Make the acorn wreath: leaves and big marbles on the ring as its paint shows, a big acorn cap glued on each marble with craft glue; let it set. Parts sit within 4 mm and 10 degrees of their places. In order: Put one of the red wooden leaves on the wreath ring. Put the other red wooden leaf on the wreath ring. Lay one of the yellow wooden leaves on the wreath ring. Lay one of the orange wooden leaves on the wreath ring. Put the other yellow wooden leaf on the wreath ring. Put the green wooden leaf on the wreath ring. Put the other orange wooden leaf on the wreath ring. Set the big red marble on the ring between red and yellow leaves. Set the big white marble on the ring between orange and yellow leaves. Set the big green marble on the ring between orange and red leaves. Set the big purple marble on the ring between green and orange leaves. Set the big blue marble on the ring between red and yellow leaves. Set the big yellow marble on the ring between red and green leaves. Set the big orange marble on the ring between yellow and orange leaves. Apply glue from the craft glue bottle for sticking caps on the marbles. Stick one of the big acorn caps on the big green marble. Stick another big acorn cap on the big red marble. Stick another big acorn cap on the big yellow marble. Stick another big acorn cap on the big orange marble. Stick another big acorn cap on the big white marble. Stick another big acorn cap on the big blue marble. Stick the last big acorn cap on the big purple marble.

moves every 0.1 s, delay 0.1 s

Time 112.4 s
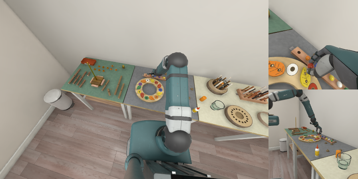C558 R555702420489599504522499597018t515529624i524561626m506563625e552579340

R529510470500512505500
R519512481500508503500
R510513491500504501500
R504509497
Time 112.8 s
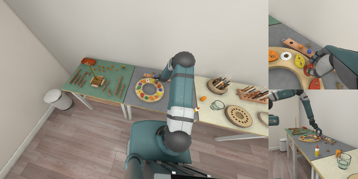C558 R564706410484598507537500593018t515529624i524561625m507563625e559576338

R502503499
hold
hold
R500502500
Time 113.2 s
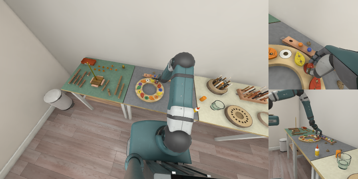C558 R565708409484598507538500593018t515529624i524561625m507563625e560578338

R501504500t501508498i499495499m500497499
R501505500t500503500i500498500m500499500
R501504500t500499500i500501500m500501500
R500502500t500497500i500503500m500503500
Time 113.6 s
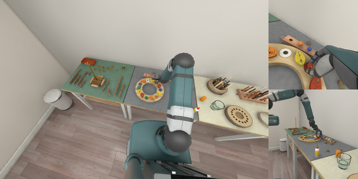C558 R565709409484599507538500593019t515528625i524562626m507563625e560579339

Rt500496500i500504500m500504500
hold
Rt500499500i500504500m500502500
Rm500501500
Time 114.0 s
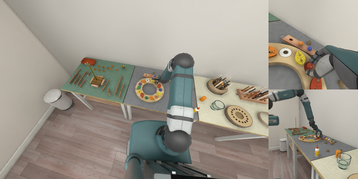C558 R565710409484599507538500593027t515525625i524566626m507567625e560579339

Rm500501500
R500499500
R501492501
R505485502
